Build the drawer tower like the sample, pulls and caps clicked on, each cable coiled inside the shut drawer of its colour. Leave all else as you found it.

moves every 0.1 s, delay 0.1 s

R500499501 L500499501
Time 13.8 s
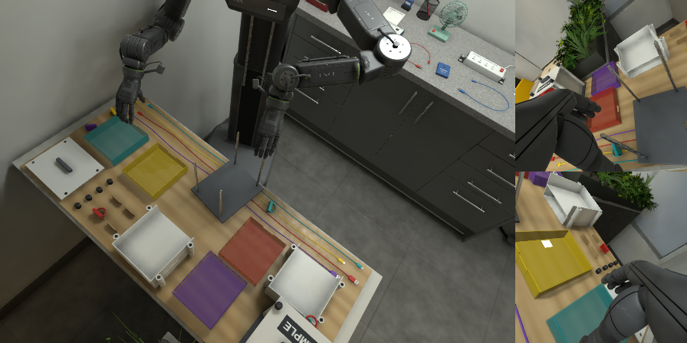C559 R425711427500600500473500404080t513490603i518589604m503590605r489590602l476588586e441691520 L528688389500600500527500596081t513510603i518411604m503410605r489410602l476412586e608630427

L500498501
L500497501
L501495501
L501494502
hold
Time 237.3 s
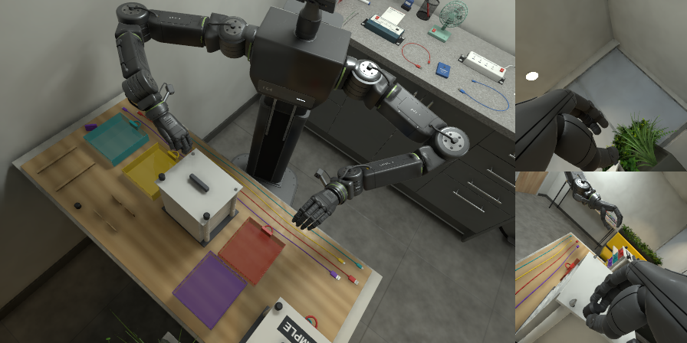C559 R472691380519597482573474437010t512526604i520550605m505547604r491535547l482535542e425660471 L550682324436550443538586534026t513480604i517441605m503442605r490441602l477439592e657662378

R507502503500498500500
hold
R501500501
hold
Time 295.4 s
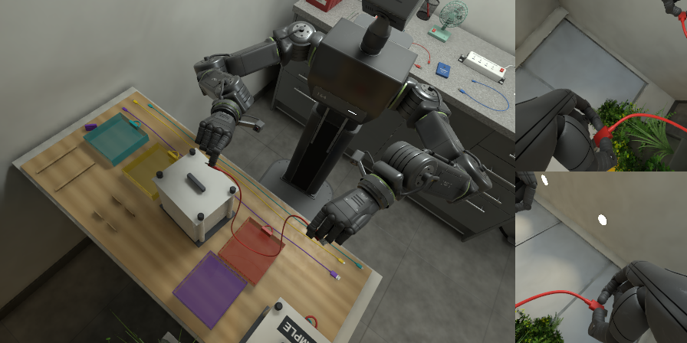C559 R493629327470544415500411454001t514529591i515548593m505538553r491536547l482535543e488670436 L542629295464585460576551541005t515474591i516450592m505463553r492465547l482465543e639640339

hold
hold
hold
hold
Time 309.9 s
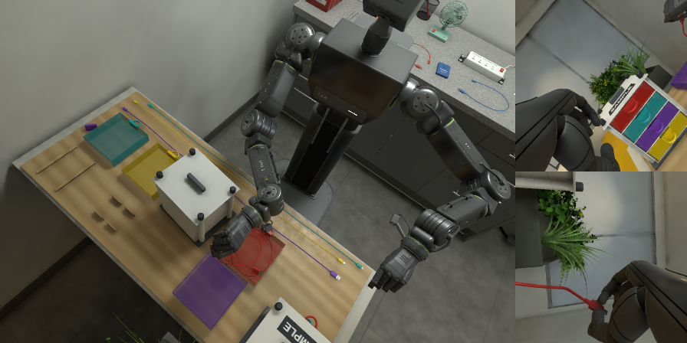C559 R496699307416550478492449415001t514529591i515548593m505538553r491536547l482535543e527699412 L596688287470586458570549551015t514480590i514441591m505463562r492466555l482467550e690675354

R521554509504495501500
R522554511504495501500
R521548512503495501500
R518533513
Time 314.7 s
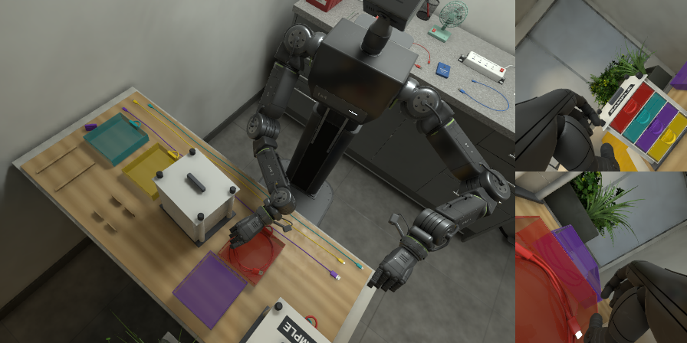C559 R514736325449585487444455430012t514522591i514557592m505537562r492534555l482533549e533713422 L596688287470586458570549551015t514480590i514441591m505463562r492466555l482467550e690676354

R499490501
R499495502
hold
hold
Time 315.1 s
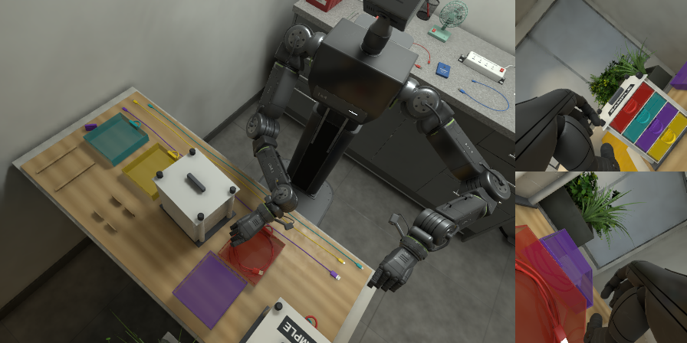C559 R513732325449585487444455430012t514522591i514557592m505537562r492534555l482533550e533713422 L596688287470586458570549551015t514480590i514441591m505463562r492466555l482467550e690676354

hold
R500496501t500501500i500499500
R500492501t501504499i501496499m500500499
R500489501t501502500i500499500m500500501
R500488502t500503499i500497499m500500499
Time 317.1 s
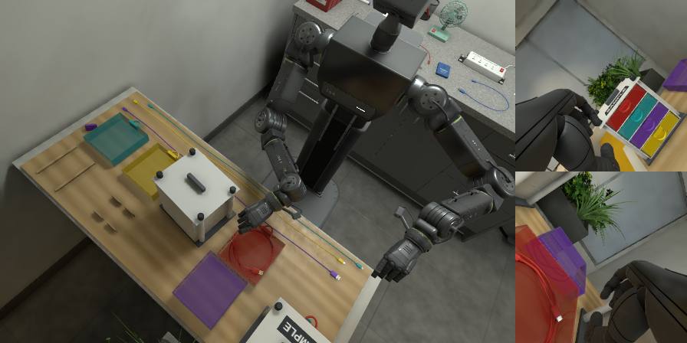C559 R521728336448585488441455433010t514523590i515556591m505537563r492534555l482533550e544712432 L602688295469586459572549548015t514480590i514441591m505463562r492466555l482467550e699675358

B457525481
B466520485
B477513490
B490505495
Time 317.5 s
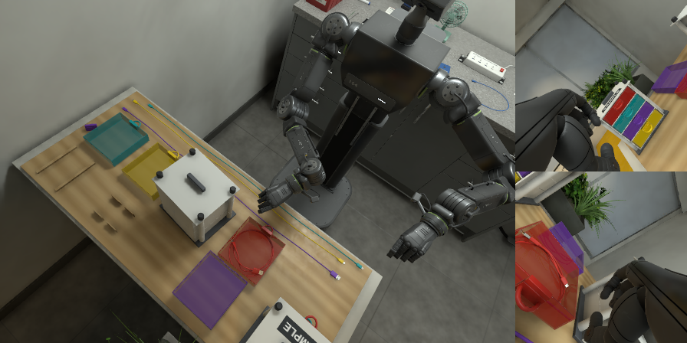C559 R535727351447585491438455436010t514523590i515556591m505537563r492534555l482533550e562712445 L613688306466586461575550544015t514480590i514441591m505463562r492466555l482467550e712676363

hold
hold
hold
hold
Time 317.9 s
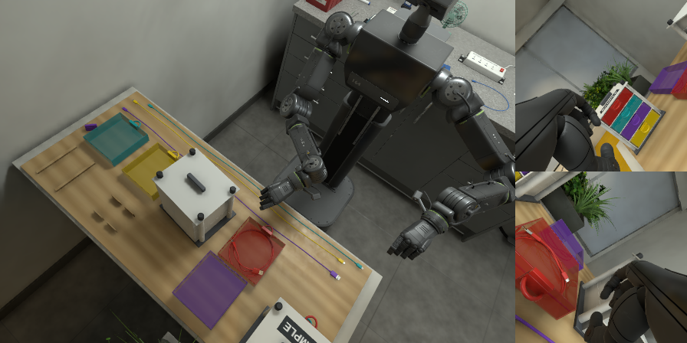C559 R535728353448585492437455437010t514523590i515556591m505537563r492534555l482533550e564712447 L613688307466586462575549544015t514480590i514441591m505463562r492466555l482467550e713676363

hold
hold
hold
hold
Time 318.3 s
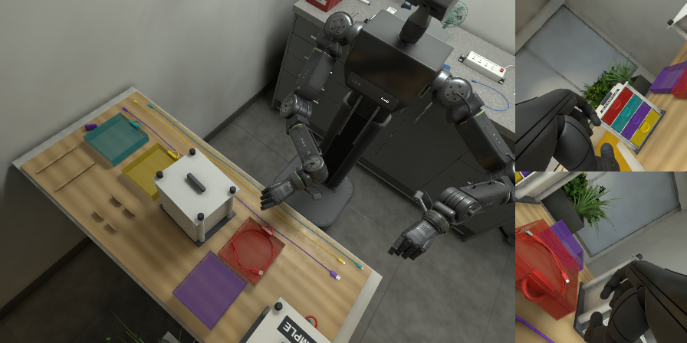C559 R536727353448585491437455437010t514523590i515556591m505537563r492534555l482533550e564712447 L614688307466586462575550544015t514480590i514441591m505463562r492466555l482467550e714676363

hold
hold
hold
Rt500500501i499501502
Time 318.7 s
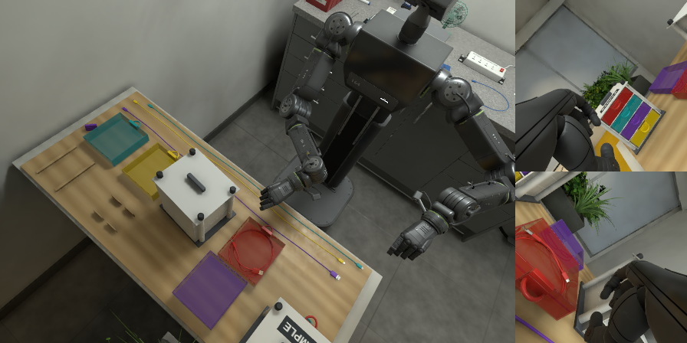C559 R535728353448585492437455437010t514523590i515556591m505537563r492534555l482533550e564712447 L613688307466586462575549544015t514480590i514441591m505463562r492466555l482467550e714676363

Rt500494507i499508509m500501509r500500503l500499501
Rt500482513i500520513m499508526r499501521l501497511
Rt500474512i502527510m498532539r497522543l499507532
Rt500473506i504523504m499550532r497547543l495533539
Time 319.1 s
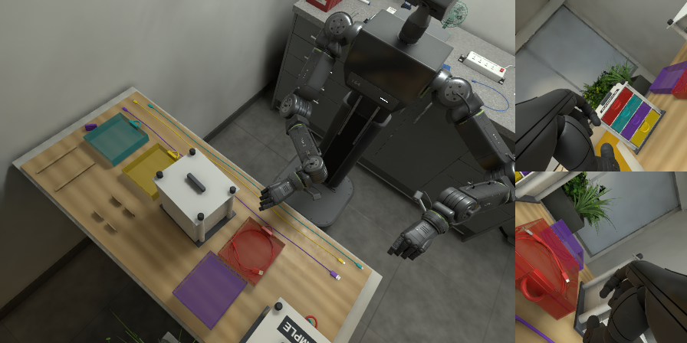C559 R535728353448585492437455437021t514517598i514565601m505537574r491533561l483532553e564712447 L613688307466586462575549544015t514480590i514441591m505463562r492466555l482467550e714676363

Rt499483501i503511500m499538516r499550525l493556523
Rt498492499i502505499m500522502r500535505l493546505
Rt499497499m500510499r501517498l499521496
Rl501506497
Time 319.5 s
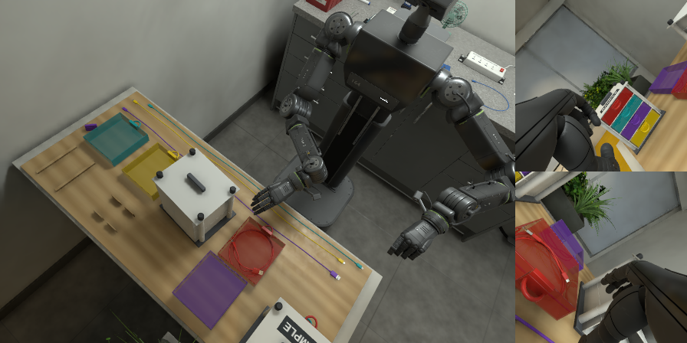C559 R536728353448585492437455437080t513490604i517588605m503584606r489585604l475583588e564712447 L614688307466586462575549544015t514480590i514441591m505463562r492466555l482467550e714676363

Rt500499500l501503499
R500499499500499498500t499505501i500492501m500493500r500495500l501484504
R501500496501497494500t500511501i500486501m500488500r500489500l500482505
R502500488503493487500t500513501i500486500m500488500r500489500l500496502e494488490
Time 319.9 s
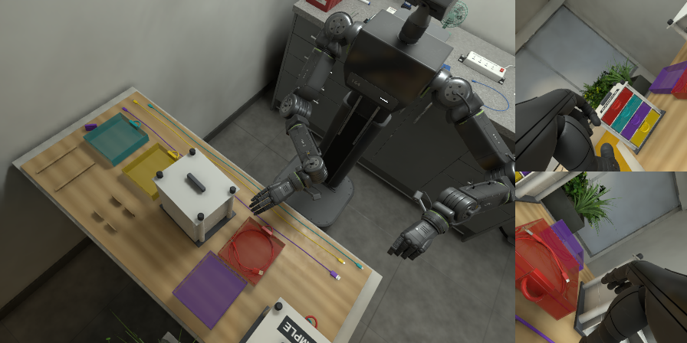C559 R536728353448585492437455437080t513490603i518587605m503588605r490588602l477582589e564712447 L614688307466586462575549544015t514480590i514441591m505463562r492466555l482467550e714676363

R504501479506488479500i500489500m500488500r500489500l500501500e488477483
R505502472508485472500i500488500m500488500r500489500l500496500e483464476
R507502468509484468500t500502499i500487500m500488500r500489500l500487500e483453470
R507500471508487471500t500503498i500488500m500488500r500489500l500487500e487451470
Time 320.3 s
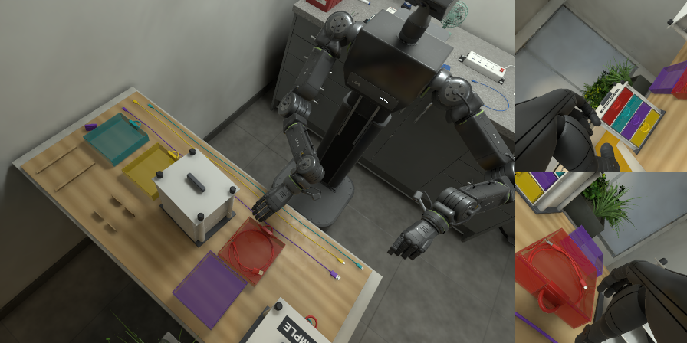C559 R537729346469595493437474427054t513504606i518570605m503571605r490573603l477572592e561705442 L614688307466586462575549544015t514480590i514441591m505463562r492466555l482467550e714676363

R505499479506491478500t500508499m500488500r500488500l500493500e494458474
R503498488504495486500t500510500i500495500m500495500r500489500l500494500e498469482
Rt500512500i500496500m500495500r500494499e500483490
R500498500500499497500t500512500r500497500
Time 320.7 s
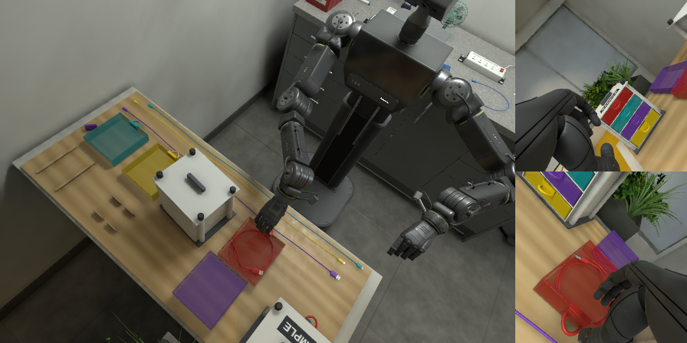C559 R540730337497600500443498418034t513510604i518558605m503558605r490559603l476560592e558691433 L613688307466586462575549544015t514480590i514441591m505463562r492466555l482467550e714676363

Rt500503500i500497500r500499500
Rt501514497i500492498m500495499
Rt500504500i500501500m500499500
Rt500509498i500497499m500498499
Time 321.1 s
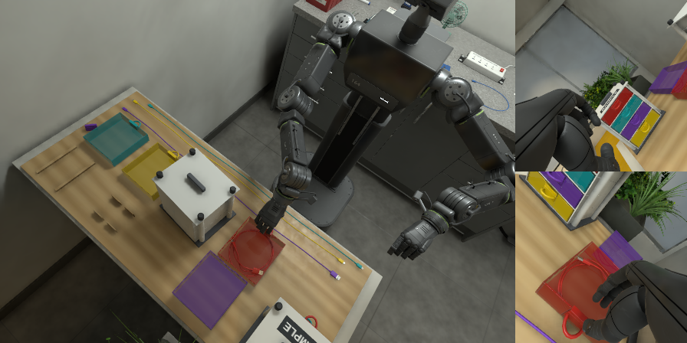C559 R540729337500600500444500417015t513524604i518551604m503553605r490556602l476557592e557689432 L613688307466586462575549544015t514480590i514441591m505463562r492466555l482467550e714676363

Rt499498501i500504501m500502500
R501499503
hold
hold
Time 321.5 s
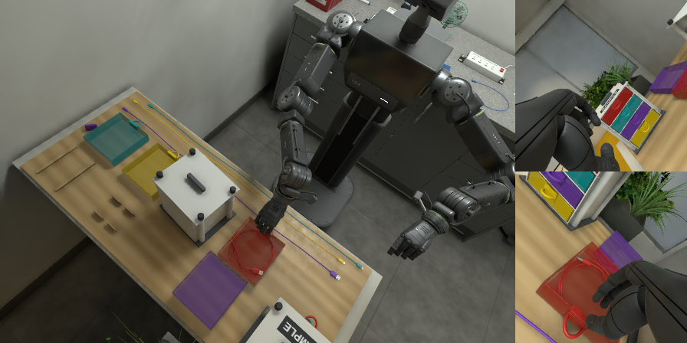C559 R541729337500600500444500417017t513524604i518554605m503554605r490556602l476557592e557690432 L614688307466586462575549544015t514480590i514441591m505463562r492466555l482467550e714676363

R500500502
hold
hold
hold
Re494491499
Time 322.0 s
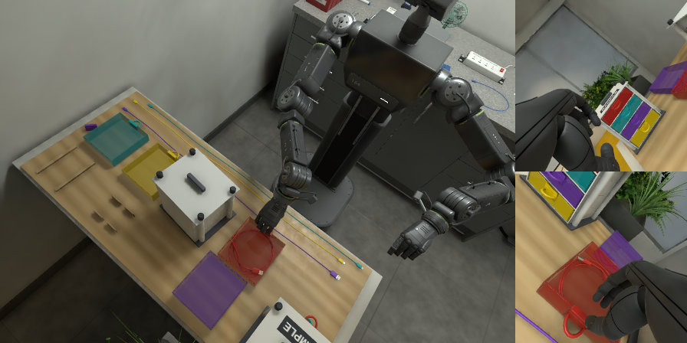C559 R541730337500600500444500417018t513524604i518555605m503555605r490556602l476557592e557690433 L614688307466586462575549544015t514480590i514441591m505463562r492466555l482467550e714676363

Re488484499
R500499502e484477499
Re485475498
Re487473497
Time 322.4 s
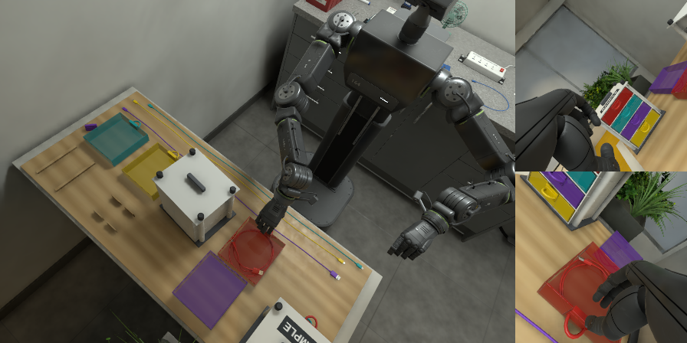C559 R541730337499600500444499417018t513524604i518555605m503555605r490556602l476557592e554686433 L614688307466586462575549544015t514480590i514441591m505463562r492466555l482467550e714676363

Re490472496
Re493470496
Re497472493
Re500472492
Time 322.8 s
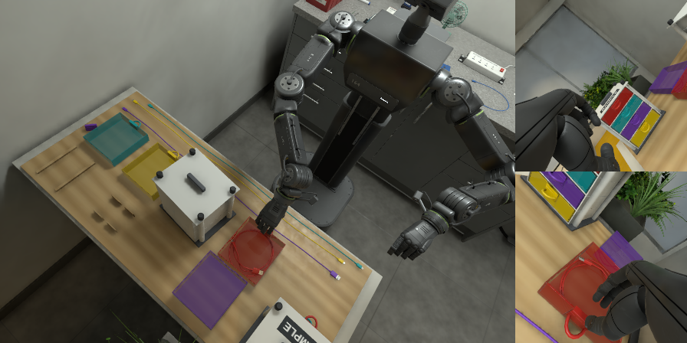C559 R541730337500600500444499417018t513524604i518555605m503555605r490556602l476557592e549676432 L614688307466586462575549544015t514480590i514441591m505463562r492466555l482467550e714676363

Re503472492
R500499503e505473491
Re507476491
R500499503
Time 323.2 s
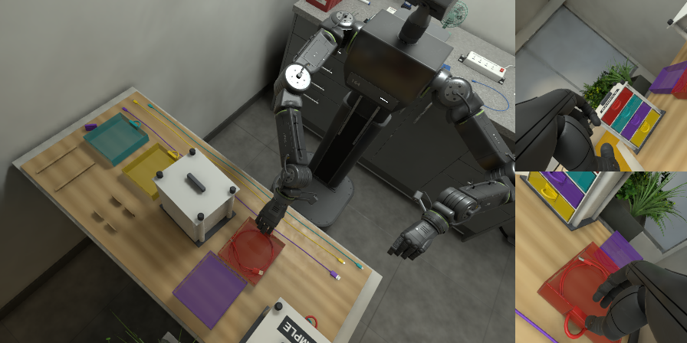C559 R541730337500600500443500418018t513524604i518555605m503555605r490556602l476557592e549666430 L614688307466586462575549544015t514480590i514441591m505463562r492466555l482467550e714675363

hold
hold
hold
R499503502
R500508501
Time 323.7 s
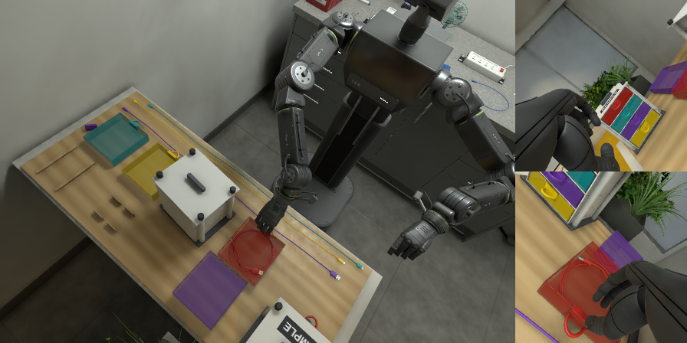C559 R541730337500600500443500418018t513524604i518555605m503555605r490556602l476557592e550662429 L613688307466586462575549544015t514480590i514441591m505463562r492466555l482467550e714676363

R500515501
R500520501
R499523501
R499523501e511527498
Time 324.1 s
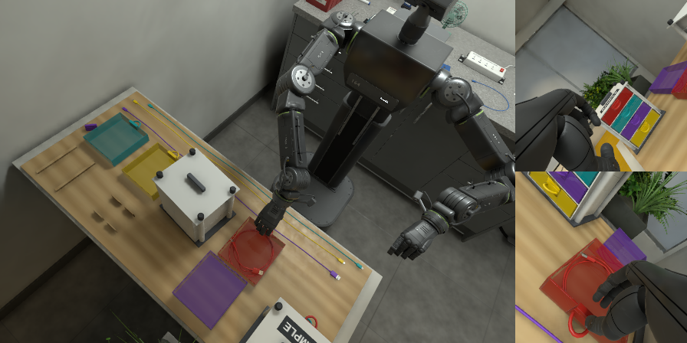C559 R541734337500600500444500417018t513524604i518555605m503555605r490556602l476557592e551665428 L614688307466586462575549544015t514480590i514441591m505463562r492466555l482467550e714676363

R500518502
R500513503
R500506502
R501503502e505509499
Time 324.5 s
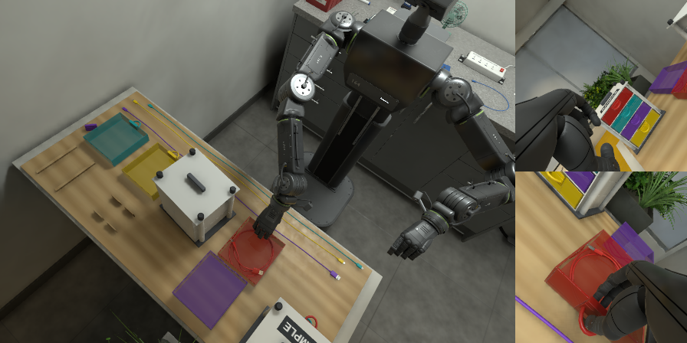C559 R540741336500600500443500418017t512525604i518555605m503555605r490556602l476557592e554672428 L613688307466586462575549544015t514480590i514441591m505463562r492466555l482467550e714676363

R501501502t501497501
hold
R500500503500501500500t501497501
Rt501501500i500497500m500498500r500497500l501497500
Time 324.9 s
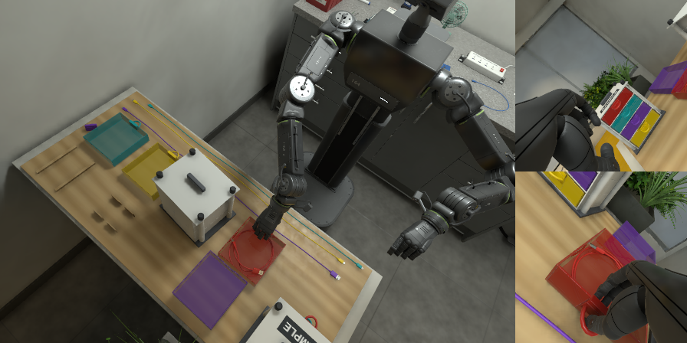C559 R540742336500600500444500417017t512525604i518555605m503555605r490556602l476557592e554674428 L613688307466586462575549544015t514480590i514441591m505463562r492466555l482467550e714675363

Rt500505500i500495500m500496500r500494500l501495500
Ri500495500m500496500l500495500
Rt500505500i500494500m500496500r500494500l500495500
R500498502t500501500i500494500m500496500r500494500l500495500
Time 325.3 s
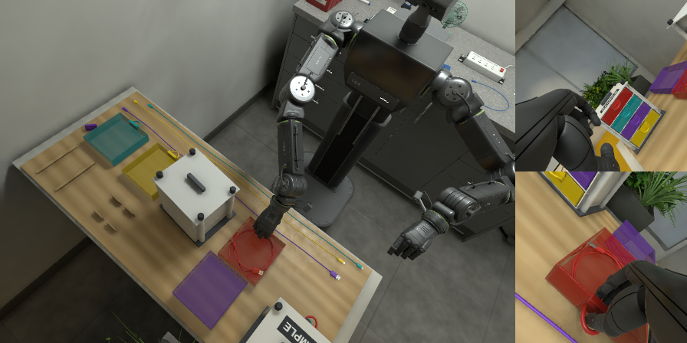C559 R540742336500600500443500418010t512528605i518551606m503552605r490551602l477553592e555674428 L614688307466586462575549544015t514480590i514441591m505463562r492466555l482467550e714675363

Rt500499500m500496500r500494500l500495500
Ri500499499m500495500r500494500l500495500
Rm500495500r500499499l500496500
Rm500495500
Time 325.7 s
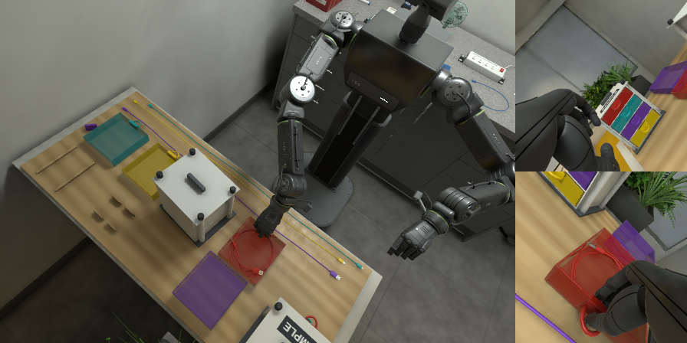C559 R540742336500600500443500418008t512526605i518547606m503547605r490545603l477547592e555674428 L613688307466586462575549544015t514480590i514441591m505463562r492466555l482467550e714675363

Rt501511497i500494498m500499499r500498499l500497500
Rt503525490i499487495m500496496r500497499
Rt505535481i498481491m501492494r501496498
Rt505537479i498480490m501490494r501494497
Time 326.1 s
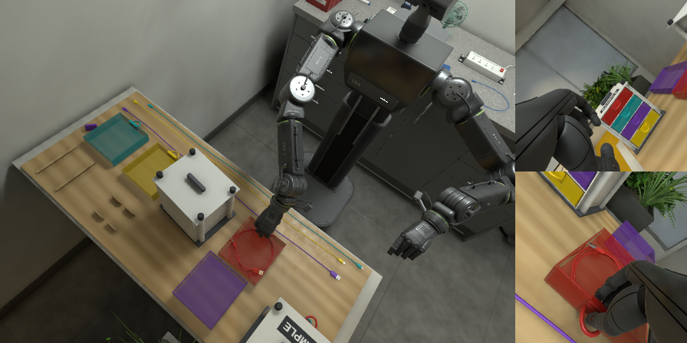C559 R540742336500600500443500418005t513528605i518546605m503546605r489545602l476543592e555674428 L614688307466586462575549544015t514480590i514441591m505463562r492466555l482467550e714675363

Rt505535480
Rr501495498
Rr501495498
Rt504534481
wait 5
R500498503
hold
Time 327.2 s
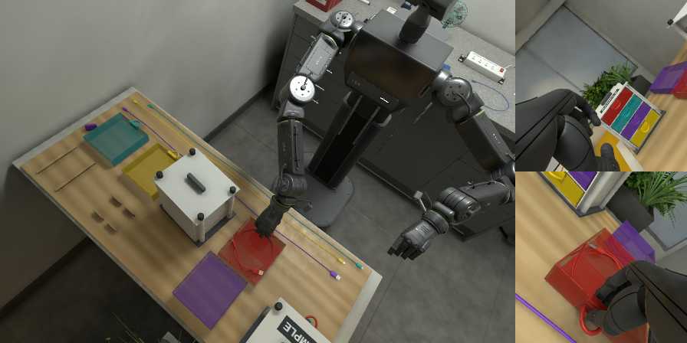C559 R540742336500600500443500418004t513529604i518546605m504546605r490545602l476542592e555674428 L614688307466586462575549544015t514480590i514441591m505463562r492466555l482467550e714675363

hold
hold
R501498502499499501500
R501497503497498502500
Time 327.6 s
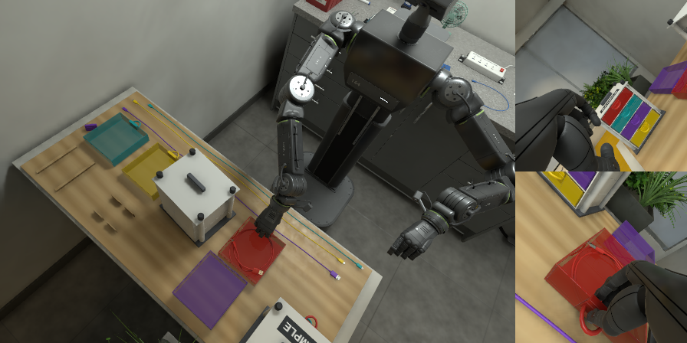C559 R540742336500600500443500418004t513529604i518546605m504546605r490545602l476542592e554674428 L613688307466586462575549544015t514480590i514441591m505463562r492466555l482467550e714675363

R501495503494496504500
R501493504492494505500
R500490504490493506500
R501487504489493506500t503533481i498478489m500490495r501494497
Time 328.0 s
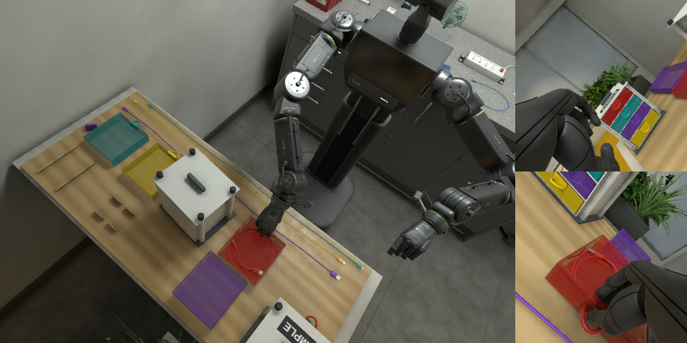C559 R540740337494599491449489415003t514530604i518547606m504546605r490545602l476542592e548672432 L613688307466586462575549544015t514480590i514441591m505463562r492466555l482467550e714675363

R501482503491494504500
R501477503494496503500t502532483i498476488
R501475502
R501477502498499501500t501530484i499474487m500489494
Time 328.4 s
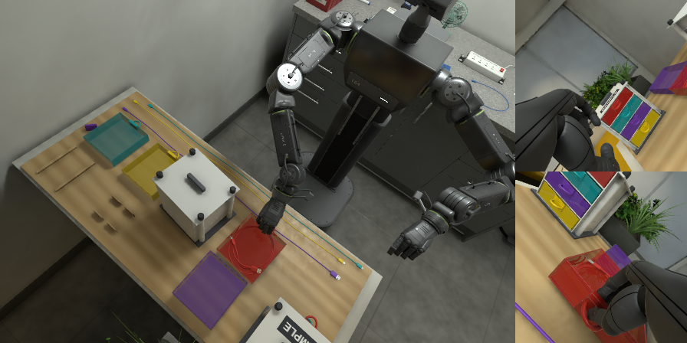C559 R540734337491598483454480413003t515532603i517549606m504546605r490544602l476542592e544669435 L613688307466586462575549544015t514480590i514441591m505463562r492466555l482467550e714675363

R500483502
R500489502
hold
hold
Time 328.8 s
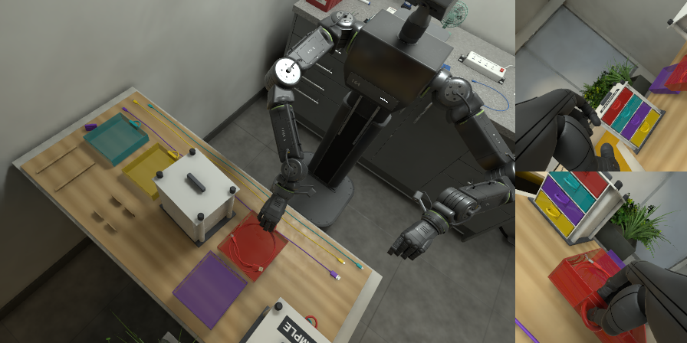C559 R540729337491598482455479413003t515531603i517549606m504546605r490544602l476542592e541666436 L613688307466586462575549544015t514480590i514441591m505463562r492466555l482467550e714675363

hold
hold
Rt500530484i498474486
hold
R500499501
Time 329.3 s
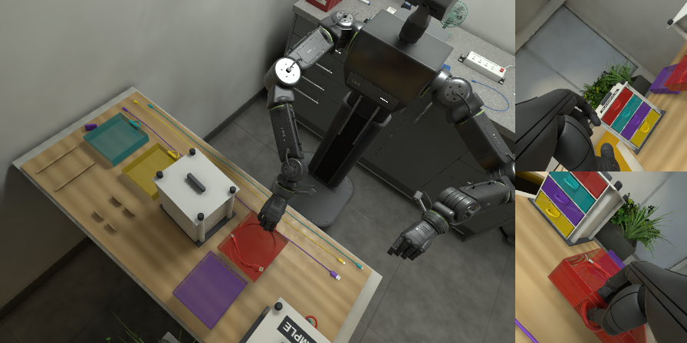C559 R541729337491598482455479413003t515531603i518549606m504546605r490544602l476542592e541665436 L613688307466586462575549544015t514480590i514441591m505463562r492466555l482467550e714675363

hold
hold
hold
R502497505t499530484
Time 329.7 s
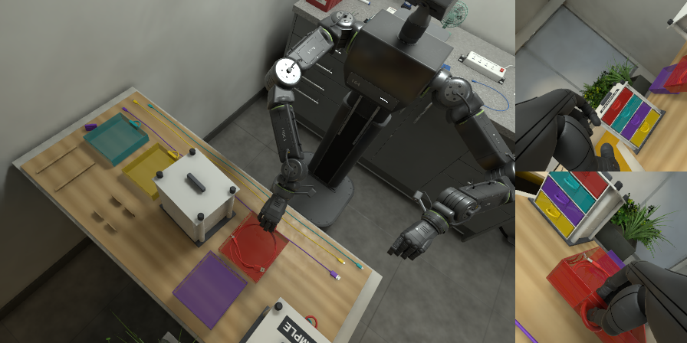C559 R541729336491598482455479413003t515531604i518548606m504546605r490544602l476542592e542666436 L613688307466586462575549544015t514480590i514441591m505463562r492466555l482467550e714675363

R505496508500501500500e498494501
R509493513500502499500
R514490518501503499500
R520488525502503498500
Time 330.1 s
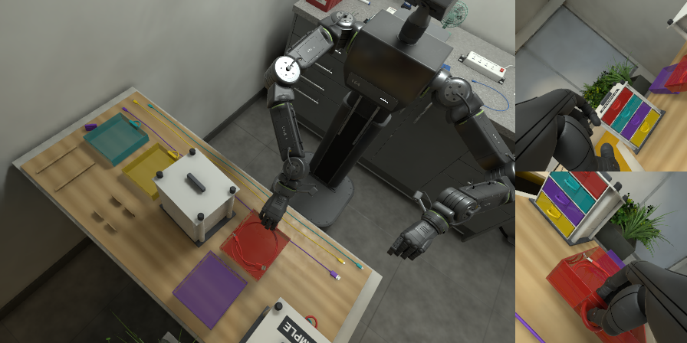C559 R543728339491598482453480414003t514531604i518548606m504546605r490544602l476542592e539663437 L613688307466586462575549544015t514480590i514441591m505463562r492466555l482467550e714676363

R524485531503504497500
R529483536503505497500e488483512
R531481539504506496500e490482511 Le498500499
R532481541504506496500e491481511
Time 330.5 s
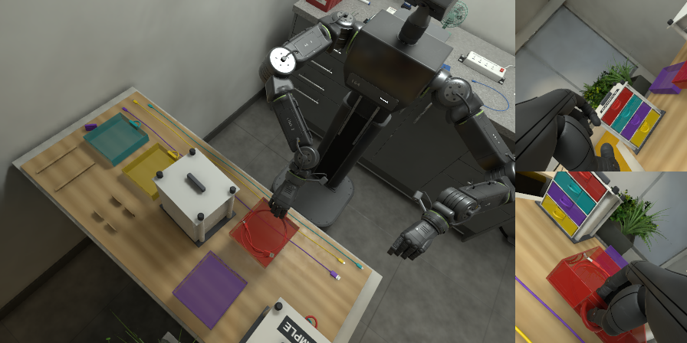C559 R550724348493599485449484415003t514531604i518548606m504546605r490544602l476542592e536659441 L613688307466586462575549544015t514480590i514441591m505463562r492466555l482467550e714676363

R531480542504506496500t498530485r500495497
R525481541504505496500
R517481540503504496500
R506481538503503497500t499531484l501498499e491477516
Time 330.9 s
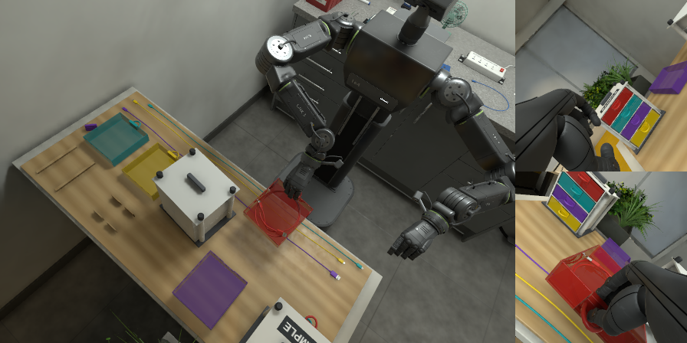C559 R561718362497599490443490419004t513530604i518548606m504546605r490545602l476543592e532653445 L614688307466586462575549544015t514480590i514441591m505463562r492466555l482467550e714676363

R496481537502503498500e489474521
R484481536e486474529
R475482535
R468482534
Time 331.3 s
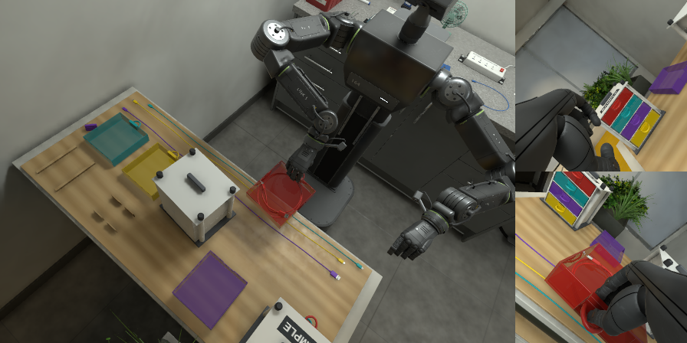C559 R560711375499600492439494421004t513530604i518547606m504546605r490545602l476542591e528646453 L613688307466586462575549544015t514480590i514441591m505463562r492466555l482467550e714675363

R465482533
R463482533
R464482532e488493546
R464482532e490494548
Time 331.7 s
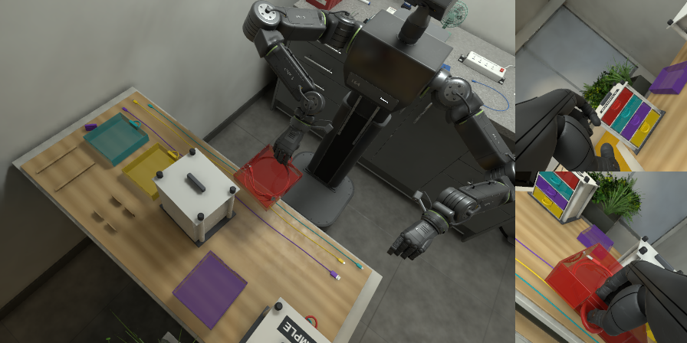C559 R549705386500600492439494421004t513530604i518547606m504546605r490544602l476542591e521642469 L613688307466586462575549544015t514480590i514441591m505463562r492466555l482467550e714675363

R466483530e492499546
R469484527e494503542
R474486524i497475486r501495498l502499500
R479489519
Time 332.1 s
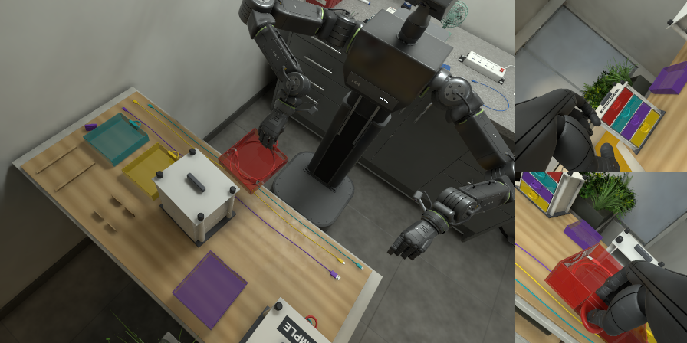C559 R535699397500600492439494421004t513530604i518547606m504546605r490544602l477542591e517642489 L613688307466586462575549544015t514480590i514441591m505463562r492466555l482467550e714675363

R485492515
R491494509
R495496505
hold
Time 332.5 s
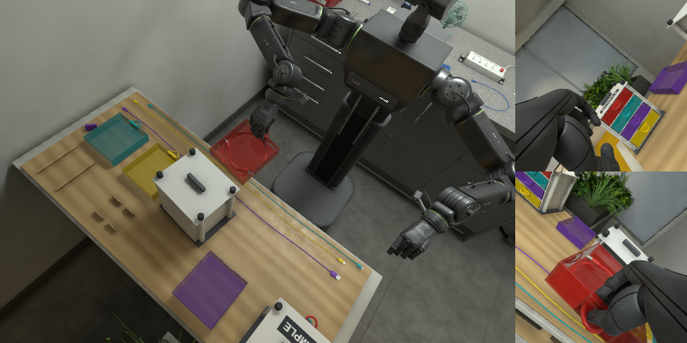C559 R530696402500600493439494421004t513530604i518547606m504546605r490545602l477542592e517642494 L613688307466586462575549544015t514480590i514441591m505463562r492466555l482467550e714675363

hold
R500499501500500500500
hold
Rt499530484i497474485
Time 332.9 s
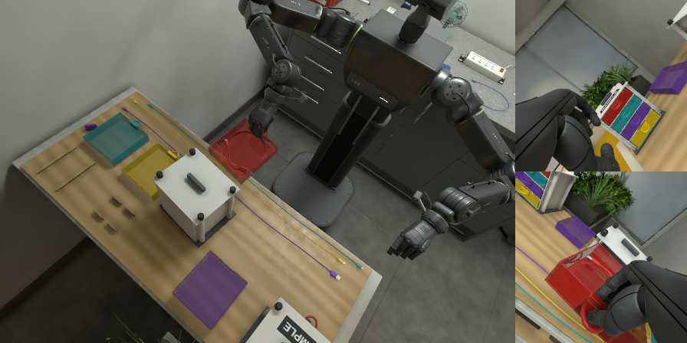C559 R529696402500600493439494421004t513530604i518547606m504546605r490545602l477542592e517642495 L613688307466586462575549544015t514480590i514441591m505463562r492466555l482467550e714675363

hold
R500499501500501500500
hold
R499499500501502499500
